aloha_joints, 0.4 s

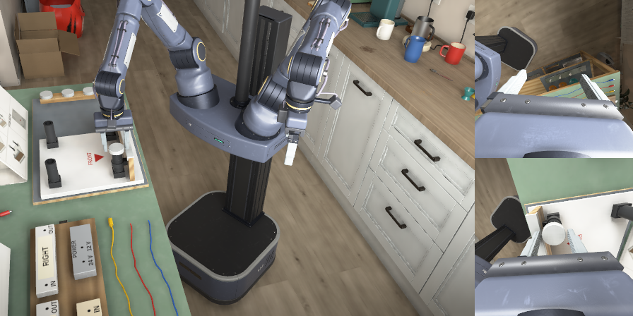R joints -17 41 -4 93 -21 53 -26, 495 -110 989, 0 0 -100, 81 -59 0, 55. L joints 20 0 0 89 -19 84 101, 355 417 1196, 0 0 -100, 87 50 0, 110. Torso joints 584. Base. Camera 1200 806 1879, -65 -42 -63, -60 79 9
[0.349, -0.003, 0.006, 1.561, -0.326, 1.465, 1.764, 1.00, -0.295, 0.708, -0.063, 1.619, -0.370, 0.932, -0.454, 0.50, 0.584, 0.000, 0.000, 0.000]

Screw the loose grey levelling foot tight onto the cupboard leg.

[0.349, -0.003, 0.006, 1.561, -0.326, 1.465, 1.764, 1.00, -0.142, 0.714, 0.157, 1.615, -0.532, 0.986, -1.266, 0.50, 0.584, 0.000, 0.000, 0.000]
